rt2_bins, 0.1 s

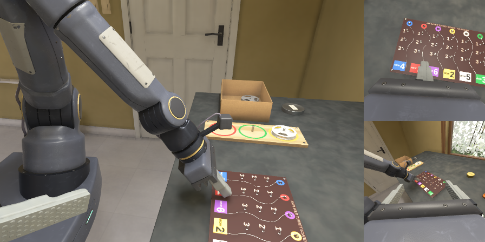R 366 -192 246, 57 76 -30, 77 -63 -13, 110. L 481 101 34, 58 1 -81, 3 -100 0, 0. Camera 423 -282 407, -9 88 -47, 100 10 0

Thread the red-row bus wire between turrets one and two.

0 128 128 128 128 128 128 0 129 128 131 128 128 128 255
